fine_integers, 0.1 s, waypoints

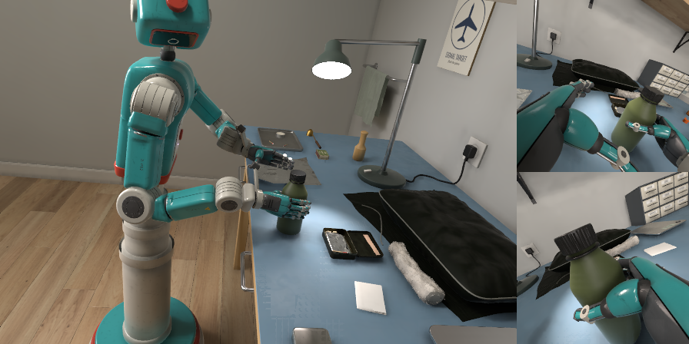R 383 -185 83, 68 69 -25, 72 -70 5, 62, tips 10 -2 83, 14 70 81, 3 71 81, -8 74 78, -19 72 65. L 336 -94 119, 25 -94 -24, -97 -24 -6, 63, tips 10 25 70, 14 -88 70, 3 -88 71, -8 -88 68, -21 -83 54. Camera 202 -912 481, 11 90 -42, 99 -6 12
38253,-18502,8262,-19948,-8919,-15856,6243,1007,-196,8254,1360,6971,8134,306,7102,8125,-847,7366,7823,-1902,7229,6510,33568,-9431,11855,15719,-12883,12883,6340,964,2482,6987,1405,-8757,7018,252,-8772,7071,-825,-8783,6810,-2052,-8325,5393

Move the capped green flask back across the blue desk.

38255,-18499,8259,-19978,-9023,-15749,5404,1060,980,8270,1358,6215,8357,306,6676,8263,-846,6755,8028,-1796,6661,6825,33602,-9477,11834,15707,-12938,12778,6340,966,2508,6967,1405,-8754,7022,254,-8717,7118,-819,-8785,6804,-2105,-8360,5423
